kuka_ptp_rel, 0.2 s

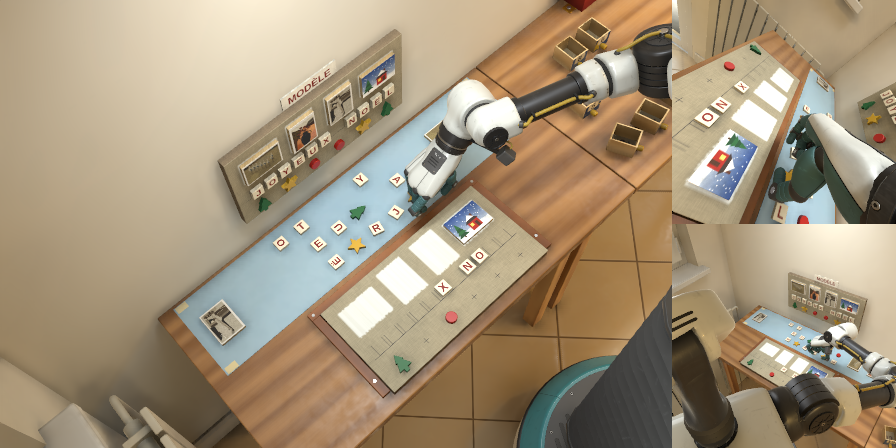R joints -10 66 100 80 -50 -27, 407 -463 57, -2 -1 -100, 87 50 -2, 24, tips 17 19 106, 16 74 107, 6 43 74, -10 40 66, -21 39 59. Torso joints 370. Base. Camera 623 213 1298, -2 -48 -88, -98 19 -8

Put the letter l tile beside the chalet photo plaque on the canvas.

PTP_REL {A1 1.02, A2 0.96, A3 -8.88, A4 8.57, A5 0.20, A6 -11.27}
GRIP(24.4)
